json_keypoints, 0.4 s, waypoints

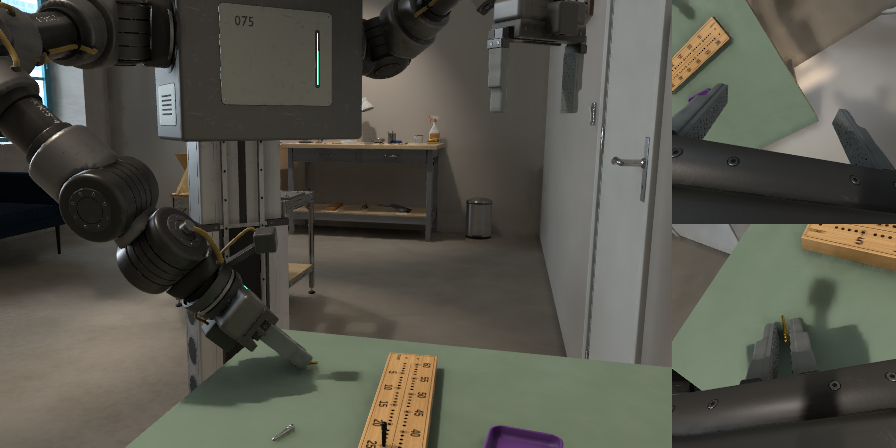R 518 -152 16, 9 73 -68, 99 -12 0, 13. L 607 136 318, 0 0 -100, 0 100 0, 110. Camera 1161 -454 296, -86 48 -17, 49 87 0
{"right": {"points": [508.1, -238.9, 97.2, 502.0, -149.5, 15.6, 535.0, -153.6, 15.5]}, "left": {"points": [606.6, 135.9, 437.9, 606.6, 200.9, 317.9, 606.6, 70.9, 317.9]}}

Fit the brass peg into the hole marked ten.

{"right": {"points": [507.9, -239.2, 97.0, 508.2, -150.7, 15.4, 528.3, -153.1, 15.3]}, "left": {"points": [606.5, 135.7, 437.9, 606.6, 200.7, 317.9, 606.6, 70.7, 317.9]}}
